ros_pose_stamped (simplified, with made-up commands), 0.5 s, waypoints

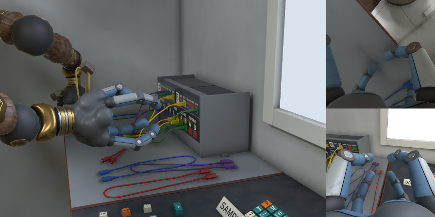R 641 -303 1012, 96 25 -8, 12 -70 -71, 55, tips 0 -37 179, 37 0 179, 0 37 178, -37 0 179. L 500 304 816, 0 -14 -99, -100 -1 0, 23, tips 0 22 163, 146 0 158, 0 -21 162, -147 0 157. Base. Camera 460 -1057 1209, 27 93 -23, 96 -29 -3
right_pose: {position: {x: 0.6409, y: -0.3032, z: 1.0115}, orientation: {x: -0.710, y: 0.194, z: -0.587, w: 0.337}}
right_gripper: {position: 0.0551}
right_thumb: {thumb_x: 0.0000, thumb_y: -0.0372, thumb_z: 0.1788}
right_index: {index_x: 0.0369, index_y: -0.0001, index_z: 0.1790}
right_middle: {middle_x: -0.0002, middle_y: 0.0374, middle_z: 0.1784}
right_ring: {ring_x: -0.0371, ring_y: 0.0004, ring_z: 0.1788}
left_pose: {position: {x: 0.4998, y: 0.3039, z: 0.8155}, orientation: {x: 0.708, y: -0.702, z: 0.050, w: 0.050}}
left_gripper: {position: 0.0234}
left_thumb: {thumb_x: 0.0000, thumb_y: 0.0217, thumb_z: 0.1630}
left_index: {index_x: 0.1459, index_y: -0.0001, index_z: 0.1576}
left_middle: {middle_x: -0.0002, middle_y: -0.0213, middle_z: 0.1625}
left_ring: {ring_x: -0.1468, ring_y: 0.0002, ring_z: 0.1568}
base: {forward: 0.0000, left: 0.0000, turn_left: 0.000}

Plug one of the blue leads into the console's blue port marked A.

right_pose: {position: {x: 0.6409, y: -0.3027, z: 1.0112}, orientation: {x: -0.710, y: 0.195, z: -0.587, w: 0.336}}
right_gripper: {position: 0.0541}
right_thumb: {thumb_x: 0.0000, thumb_y: -0.0373, thumb_z: 0.1788}
right_index: {index_x: 0.0370, index_y: -0.0001, index_z: 0.1790}
right_middle: {middle_x: -0.0002, middle_y: 0.0366, middle_z: 0.1784}
right_ring: {ring_x: -0.0372, ring_y: 0.0004, ring_z: 0.1787}
left_pose: {position: {x: 0.5254, y: 0.2542, z: 0.8158}, orientation: {x: 0.713, y: -0.698, z: 0.049, w: 0.050}}
left_gripper: {position: 0.0239}
left_thumb: {thumb_x: 0.0000, thumb_y: 0.0219, thumb_z: 0.1631}
left_index: {index_x: 0.1465, index_y: -0.0002, index_z: 0.1576}
left_middle: {middle_x: -0.0002, middle_y: -0.0215, middle_z: 0.1626}
left_ring: {ring_x: -0.1485, ring_y: 0.0002, ring_z: 0.1551}
base: {forward: 0.0000, left: -0.0001, turn_left: 0.000}
